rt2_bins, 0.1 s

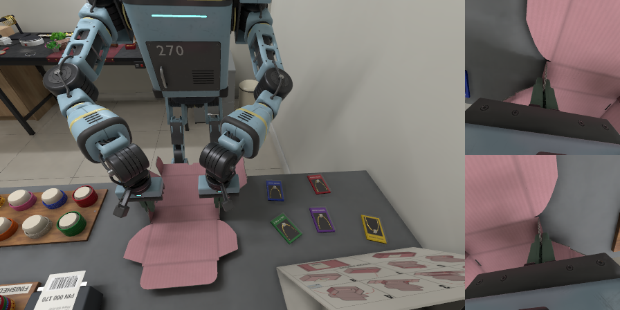R 571 -111 807, -5 -1 -100, -1 -100 1, 2. L 571 99 804, -6 0 -100, -1 -100 0, 2. Base. Camera 941 86 1374, -71 9 -69, 10 99 3

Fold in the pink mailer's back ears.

0 129 128 129 129 120 128 254 128 128 128 128 120 128 254 128 128 128
